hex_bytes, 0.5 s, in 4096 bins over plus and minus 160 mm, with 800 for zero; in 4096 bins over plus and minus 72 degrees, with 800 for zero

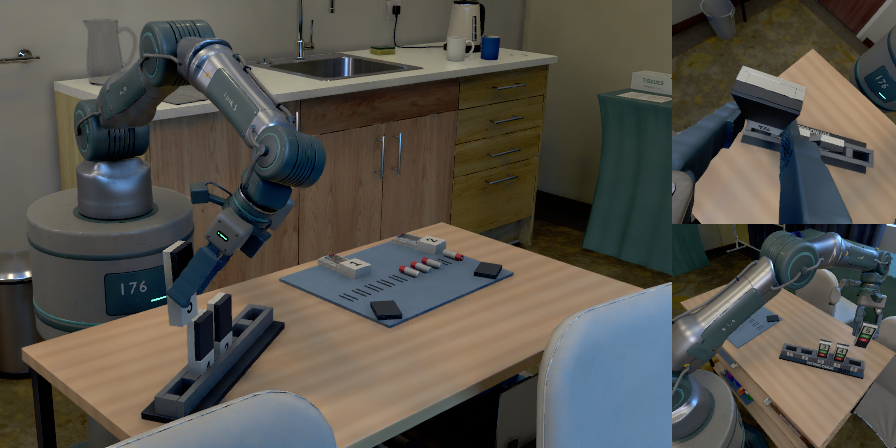R -193 504 1209, -55 82 17, 29 0 96, 46. Base. Camera 697, 1 32 95, 100 -2 0

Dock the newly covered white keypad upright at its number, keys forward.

646797A8C8018327D984D800800800
